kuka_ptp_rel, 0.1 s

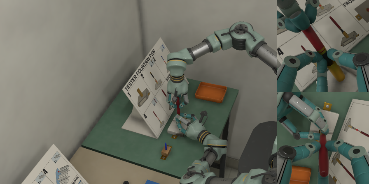R joints 104 29 -115 82 -101 89 -147, 572 -194 974, -1 0 -100, 98 -20 -1, 9, tips 0 -13 146, 12 7 146, -10 6 145. L joints 53 -2 -101 81 -18 -82 -142, 568 -186 903, 92 -38 0, -38 -92 0, 4, tips 0 17 145, 5 -5 144, -4 -4 142. Torso joints 387. Base. Camera 15 921 2166, 42 -62 -66, -86 -49 -9

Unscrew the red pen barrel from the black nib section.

R: PTP_REL {A1 -0.06, A2 0.03, A3 0.11, A4 0.00, A5 -0.08, A6 0.08, A7 1.97}
R: GRIP(0.0)
R: SET_thumb({thumb_x 0.0, thumb_y -4.0, thumb_z 2.0})
R: SET_index({index_x 7.9, index_y 4.1, index_z 4.0})
R: SET_middle({middle_x -4.0, middle_y 3.0, middle_z 2.0})
L: GRIP(26.4)
